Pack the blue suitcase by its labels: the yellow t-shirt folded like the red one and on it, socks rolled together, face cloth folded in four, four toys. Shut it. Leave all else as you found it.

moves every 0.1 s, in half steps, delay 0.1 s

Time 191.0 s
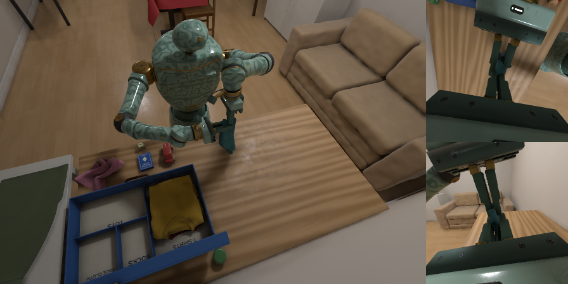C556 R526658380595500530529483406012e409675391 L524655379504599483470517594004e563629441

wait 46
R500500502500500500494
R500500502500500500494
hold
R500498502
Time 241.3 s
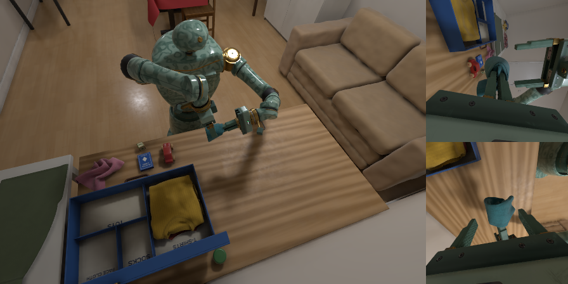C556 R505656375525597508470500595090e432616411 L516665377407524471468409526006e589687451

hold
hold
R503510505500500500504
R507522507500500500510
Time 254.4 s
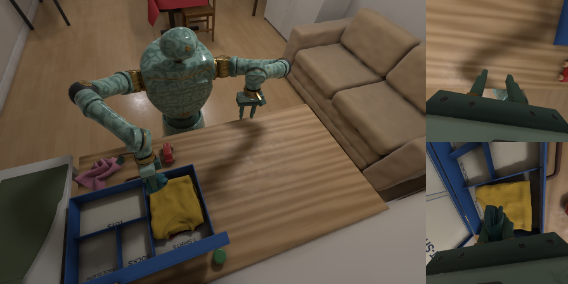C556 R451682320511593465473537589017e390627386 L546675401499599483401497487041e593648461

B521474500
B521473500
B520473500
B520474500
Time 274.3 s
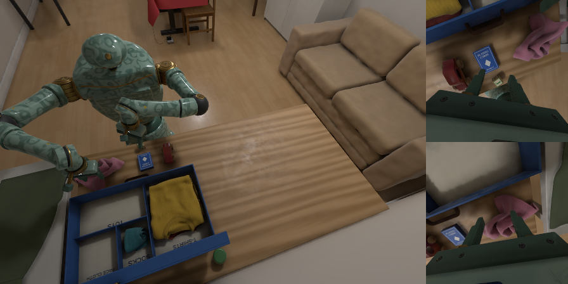C556 R379704338496600507402497481057e315646362 L416694373483598487405488529051e490660404

R500530498504490503500 L441560489496512501500
R500530500504490503500 L443564490495512503500
R500530500504490501500 L447564490497512504500
R500524498504492501500 L461552493498508502500
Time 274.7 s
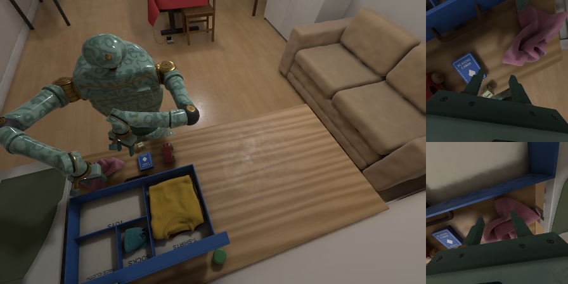C556 R379710337494599510403496475057e317649361 L404705370482597487408488537055e480670398

R500516500 L474536497498506502500
R502506502 L488518500
L496506499
hold
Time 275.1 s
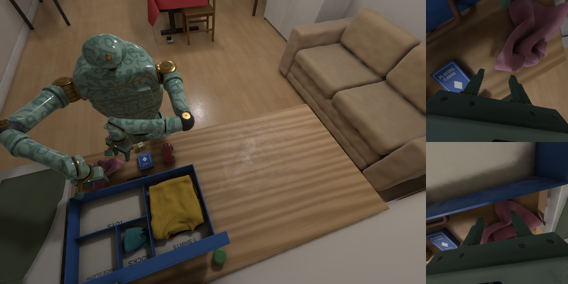C556 R379715337493599512404496471057e318651360 L396715369479597487411487543055e475677397

R500498500500498500500
hold
hold
hold
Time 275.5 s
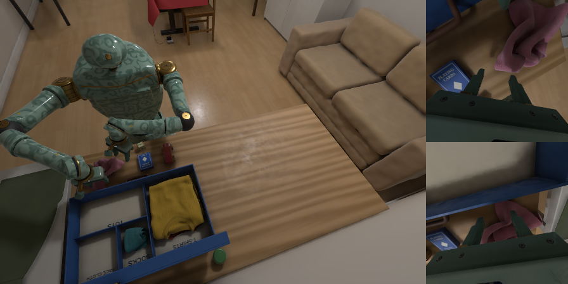C556 R379715337493599512405496470057e318651360 L396715369479597487411487543055e475677397

hold
hold
L500498500
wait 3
R499508504 L498508500
R497518504 L494516497e490518500
R497528506 L491524496e488526500
R497532508 L489530494
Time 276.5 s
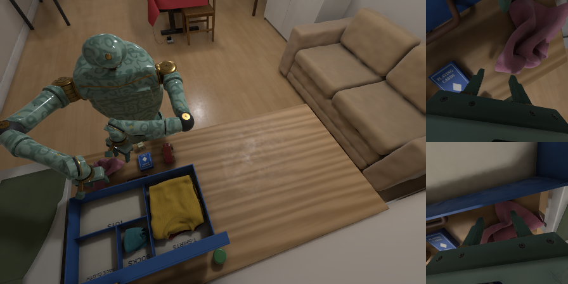C556 R379717337493599512405496470057e318652360 L396717368479597487411487543055e474679397

R499534508500502500500 L489534494500500498500
R499534506 L489532494
R497526506 L491524496
R497518506 L494516497
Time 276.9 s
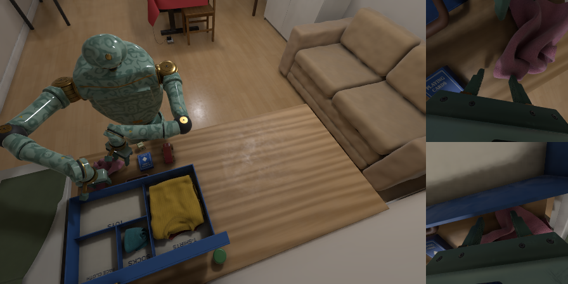C556 R379724338493599512404496471057e317657359 L394724367480597488410487543055e472684397

R499508504 L496508499
hold
hold
hold
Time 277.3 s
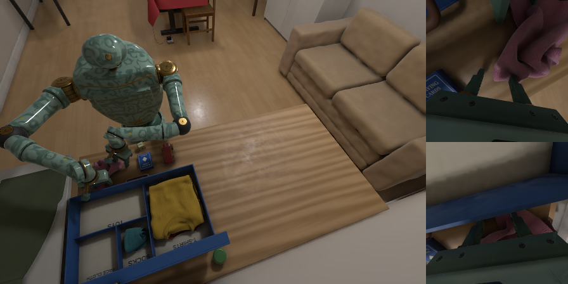C556 R378727339493599512404496471057e317658359 L393726366480597487410487543055e471686397

R500500502
R500502502 L500502500
R500504502 L500504500
R500506502 L500504502
R500506502 L498504502
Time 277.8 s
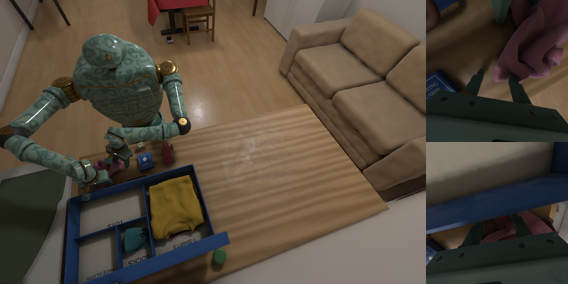C556 R378727339493599512404496471057e317658359 L393727366480597487410487543055e471686397

R500504502 L498504500
R500504502 L498504500
R500506502
R498504502500500500494 L498504502500502500496
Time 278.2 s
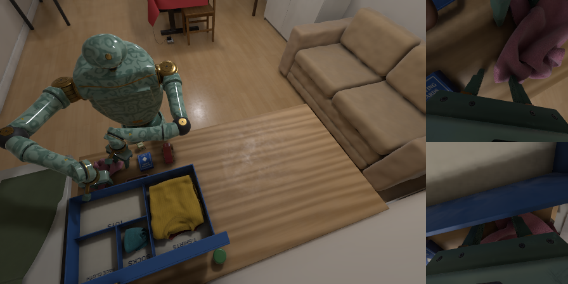C556 R378728339493599512404496471057e317659359 L393728366480597487410487543055e470687397

R496504499 L495504503
R494504499500500500492 L493502503500500500495
R492504499 L491502504
R492504499500500500495 L491502504500500502494
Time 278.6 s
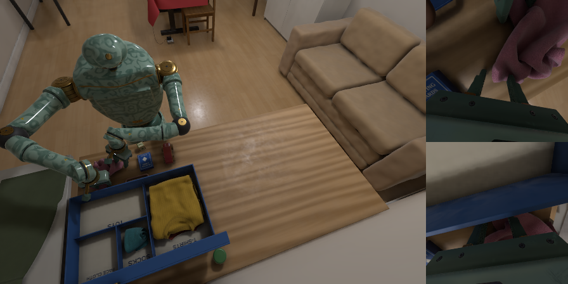C556 R378728339492599511405496471045e317659359 L392728366481597487411488543046e470687397

R490504498 L491502504
R490504498500500498495 L491502504500500502494
R490504498 L491502504
R492504499502500500493 L491500504502500500492
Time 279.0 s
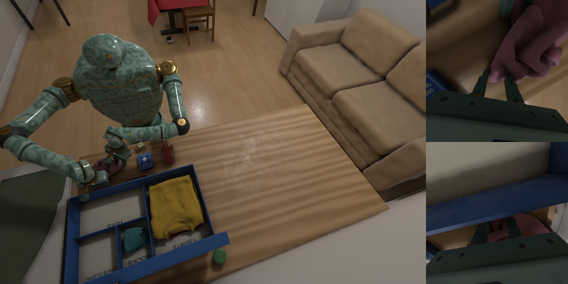C556 R377728338492599511405496470034e315659359 L391728367480597487410488543035e469687397

R492506499 L491502503
R492506499500500500495 L493500503500500500496
R490504498 L493502503
R490504498500500500495 L493502503500500500494
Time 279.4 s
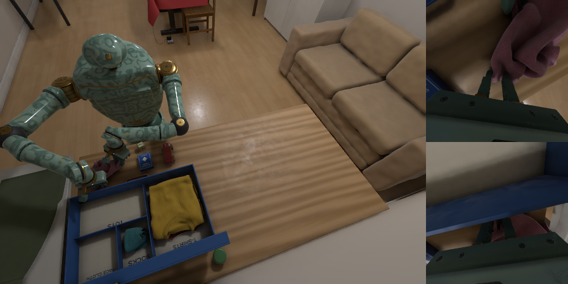C556 R375728338492599511405496470022e315659359 L389728367480597487411487543023e468687397

R490504498 L493502503
hold
R496506501 L496502501
R496506501500500500492 L498502500500500500492
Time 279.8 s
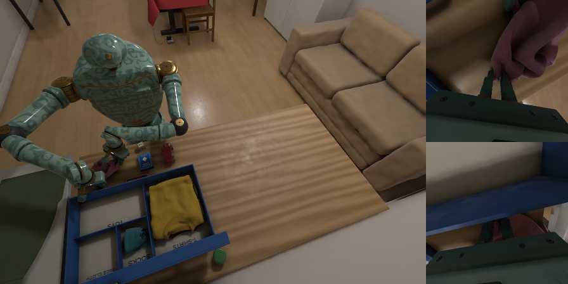C556 R374728338492599511405496470017e314659360 L388728368480597487410487543017e467687396

R496504501502500500492 L498504500500500500492
L500504500500500500495
L500504500500500500495
R498506500
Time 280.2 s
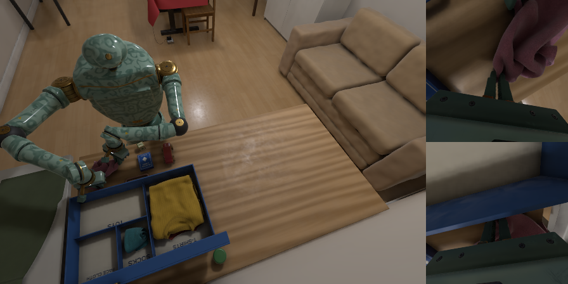C556 R374728338492599512405496470009e313659360 L388728368480597487411487543006e467687396

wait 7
R498504500 L500506500
hold
hold
L500504500
R498506502
hold
hold
L500506500
R500504500
hold
R498506500 L500504500
hold
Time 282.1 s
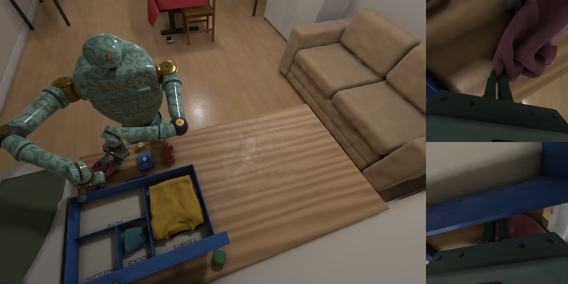C556 R374728338492599512405496470009e314659360 L388728368479597487411487543006e467687396

hold
hold
L500506500
hold
hold
hold
L500504500
hold
hold
L500506500
R498504500
hold
hold
R498506502 L500504500
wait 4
L500506500
hold
hold
hold
L500504500
hold
hold
hold
L500506500
hold
hold
R498504500500500500497
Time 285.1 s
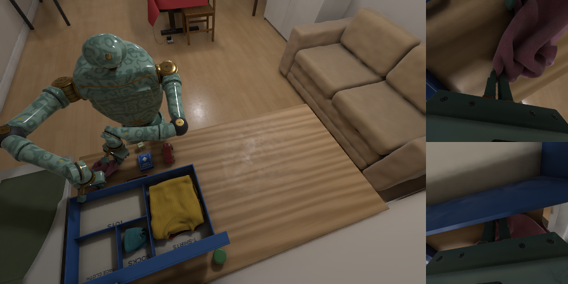C556 R374728338492599512405496470009e314659360 L388728368479597487411487543006e467687396

R498504500500500500497
hold
R498506502500500500497
hold
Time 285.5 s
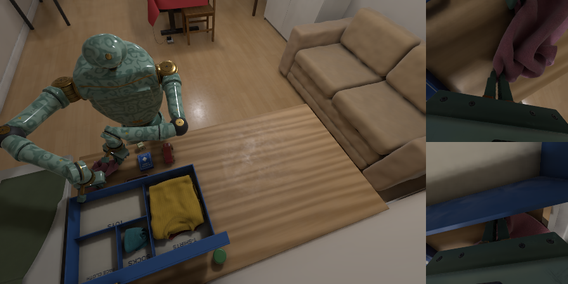C556 R374728338492599511405496470005e313659360 L388728368479597487411487543006e467687396

hold
R498490502 L502490498
R497472504502502498500 L504472499
R497454506502506498500 L508454499498504498500
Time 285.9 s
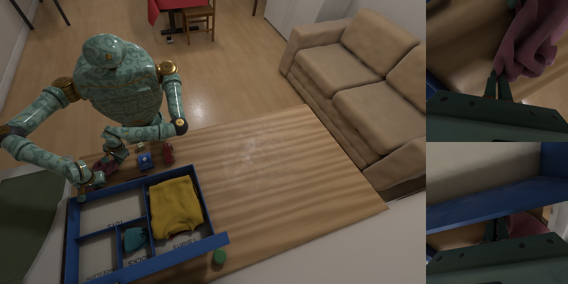C556 R374728338492599511405496470004e313658360 L388728368480597487411487543006e467686396

R497442508500510498500 L512442500496508497500
R494440509500520498500 L516442499497512495500
R492444509501528496500 L518446499495514493500
R492448509499534496500 L519448497495516493500
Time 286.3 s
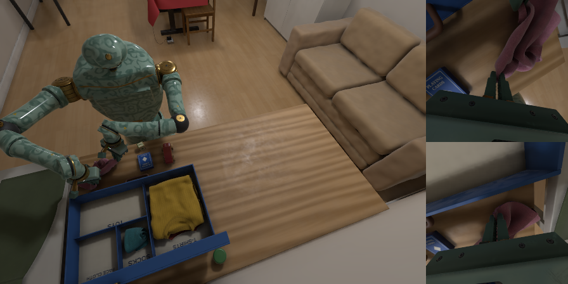C556 R373718339494599512403497476004e310653361 L390718367480597486412489546006e469678395

R492450511497534495500 L519450495495518493500
R490452510499534496500 L521452496493518493500e508474501
R490454508499534496500 L521454496493518493500
R492456509499534496500 L521456496495518493500
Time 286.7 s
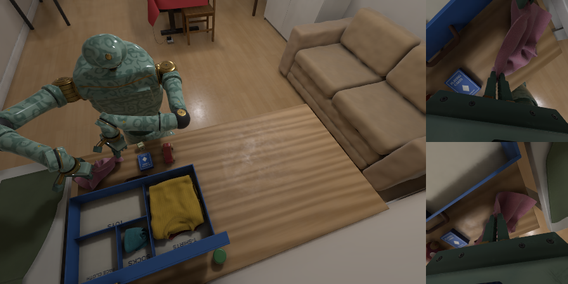C556 R371706341501599511400500502004e305650364 L395706367484597485419496558006e471670395

R492458511499532496500 L521458496495518493500
R494458511497532495500 L519458497495518493500
R496458511497534495500 L516458499495518493500
R496458509497534495500 L516460499495518493500
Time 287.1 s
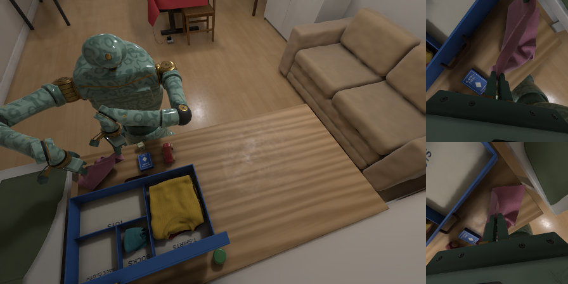C556 R369697343506599509404504526004e300648367 L399697366486598483427502568006e473664396

R496460509499532496500 L516460499495516493500
R498460512497532495500 L516460499497516493500
R498462512497534495500 L516462499497516493500
R498462512497534495500 L516462499497514493500
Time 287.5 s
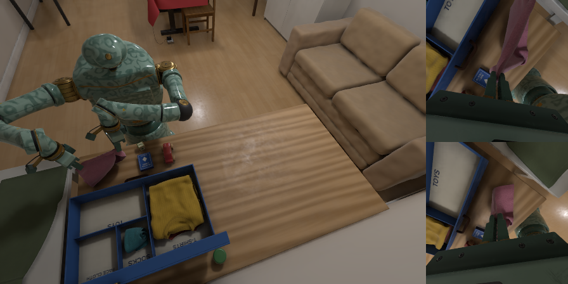C556 R369689345511599504413508549004e296646369 L403689365489598481436507577006e474657397

R496462509496534497500 L514462499497514491500e499478504
R496462509496534497500 L514464499497516491500
R496464511497534495500 L514466501497516491500
R496466509497532495500 L516466501495516493500
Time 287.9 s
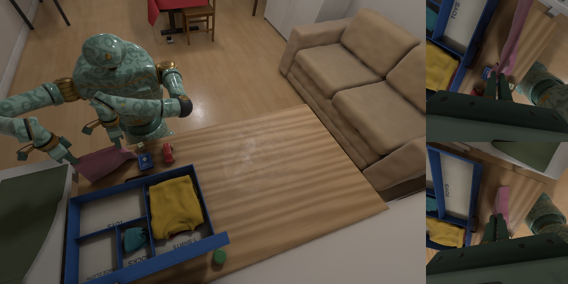C556 R368681347514599498428512568004e294643372 L406681365491598481446512583006e474653398

R496466509496532497500 L516466501495516493500
R496468509496532497500 L516468501497514491500
R494470509496532497500 L516470501497514491500
R493476507496526497500 L512476500497512493500
